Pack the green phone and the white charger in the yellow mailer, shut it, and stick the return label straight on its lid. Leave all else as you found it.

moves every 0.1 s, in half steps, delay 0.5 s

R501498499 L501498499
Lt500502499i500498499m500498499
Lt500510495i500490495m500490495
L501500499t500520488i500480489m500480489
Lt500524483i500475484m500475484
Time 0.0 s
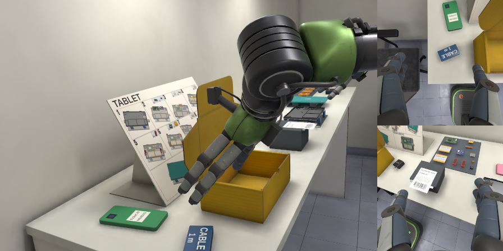C515 R616554538422562511511497599126t500425646i512574647m488574647e676493469 L508554376452584527558507581126t500575645i512426647m488426647e609496353

Lt500520486i500480486m500480486
hold
Lt500505496
hold
Rt500501500i500499500m500499500 Lt500499500i500500499m500500499
R503500508498510496500t500509500i500491500m500491500 L494496503503488497500t500490507i500505503m500505503
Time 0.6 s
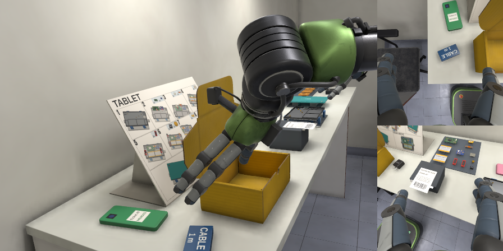C515 R616554538422562511511497599126t500425646i512574647m488574647e676493469 L508555376452584527558507581126t500598631i512403633m488403633e609496353

R505500524495526487500t500512500i500488500m500488500 L485492510508472494500t500489507i500506503m500506503
R507500539492542479500t500511500i500489500m500489500 L474486516514454491500t500496502i500506503m500506503
R507500554489554473500t500510499i500490499m500490499 L467484521520442488500t500497502i500506503m500506503
R510500562488560475500t500511500i500489500m500489500 L462482522522436488500i500502502m500502502
R513502568488564478500t500511500i500489500m500489500 L461480524525434488500t500492505i500505503m500505503
R515504575490566482500t500512500i500488500m500488500 L461480524528434488500t500498501i500502501m500502501
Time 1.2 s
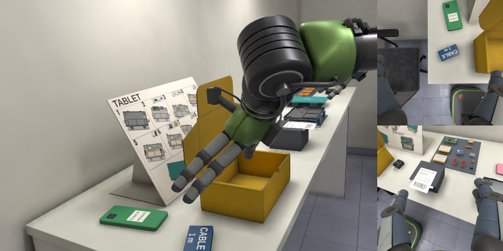C515 R616554539423563513514497599122t500430646i512569647m488569647e676494468 L507554376452584525555506583126t500599630i512402631m488402631e609496353

R517504580491568489500t500511500i500489500m500489500 L461480521531436491500t500492504i500508504m500508504
R522504587491570495500t500511500i500489500m500489500 L461480521531436491500t500502499i500499500m500499500
R526506594490570502500t500501500i500499500m500499500 L461482518532436492500i500498499m500498499
R532506603490570507500t500505500i500496500m500496500 L459482519532436492500
R538506608490568513500i500496500m500496500 L458482518532438492500
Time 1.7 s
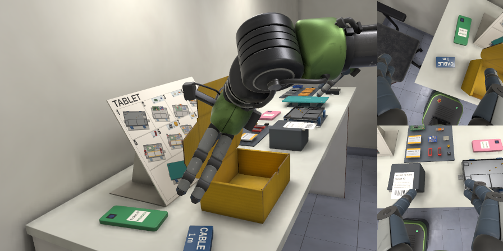C515 R619555555450579537558499581085t500448646i512550647m488550647e675494466 L498551381451586515507486599126t500590636i512410636m488410636e610496354

R542504609491568519500 L457482517534438494500
R548504609492566523500t500501500i500499500m500499500 L458484515535438495500
R546502597493560521500t500508499i500494499m500494499 L464488512535444498500
R543502580495550520500t500501500i500499500m500499500 L471490511531454499500
R528500552496534513500t500507499i500494499m500494499 L482494505521470501500
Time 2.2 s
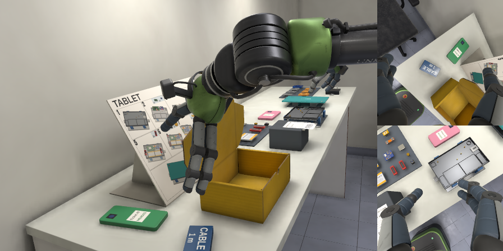C515 R624557575472582550590504544069t500457646i512542647m488542647e674492474 L489547386451586512462466586126t500592635i512410636m488410636e608496355

R518498525t500499500i500501500m500501500 L492498500
R506498506 L499500499504496501500
Ri500502500m500502500
hold
hold
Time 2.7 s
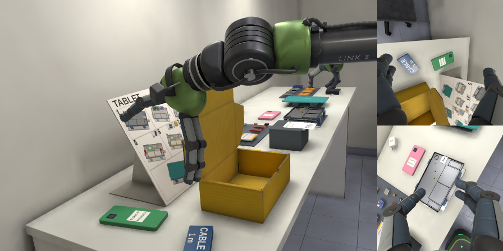C515 R634558597483582554598521499057t500463645i512537646m488537646e673487486 L480544389449585513430451552126t500592635i512409636m488409636e605495356

R501498499
hold
R501496499 L501498496
hold
hold
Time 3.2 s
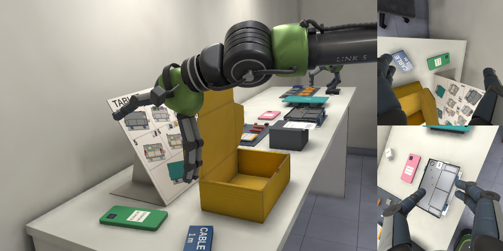C515 R635558599484582555597522495058t500462645i512537646m488537646e673486487 L480544389448584513429449548126t500592635i512409636m488409636e605495356

hold
B501499500
B506495503
R501498499 B514489508
B524481514
B534474519
B541468522
B546463525
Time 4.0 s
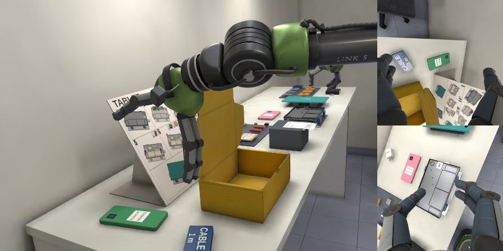C515 R635558599484582555597522495058t500462645i512537646m488537646e673486488 L480544389448584513429449548126t500592635i512409636m488409636e605495357

B550461527
B552461528
B550462528
B547463527
R502494493501500502500 B543467524
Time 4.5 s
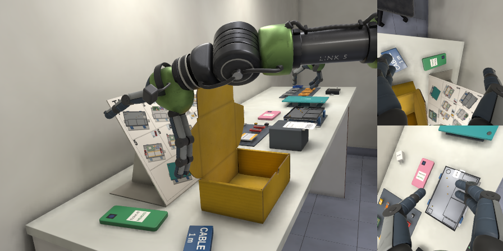C515 R615558616481582554598522501058t500462645i512537646m488537646e658486511 L473544397447584510426448543126t500592635i512409636m488409636e600495375

B536472520
B528478515
B519484511
B509492505
hold
